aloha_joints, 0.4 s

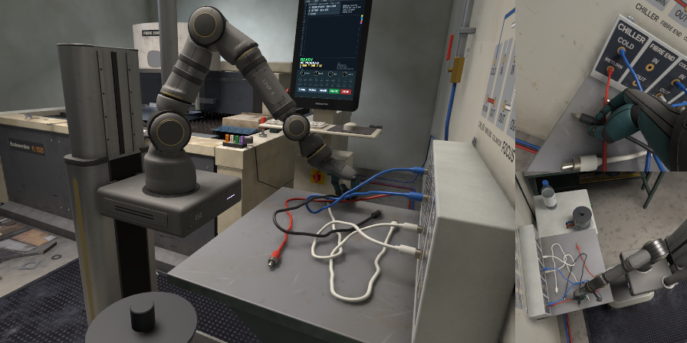R joints -44 17 -29 126 -6 -5 43, 496 139 23, 13 29 -95, 98 -21 7, 6, tips 13 26 105, 13 52 105, 6 36 62. Torso joints 504. Base. Camera 633 -671 318, -41 87 -28, 90 44 3
[-0.776, 0.303, -0.506, 2.207, -0.097, -0.093, 0.750, 0.07, 0.013, 0.026, 0.105, 0.013, 0.052, 0.105, 0.006, 0.036, 0.062, 0.504, 0.000, 0.000, 0.000]

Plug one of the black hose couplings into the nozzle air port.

[-0.777, 0.301, -0.507, 2.209, -0.097, -0.093, 0.749, 0.01, 0.013, 0.033, 0.105, 0.014, 0.045, 0.106, 0.006, 0.036, 0.062, 0.504, 0.000, 0.000, 0.000]
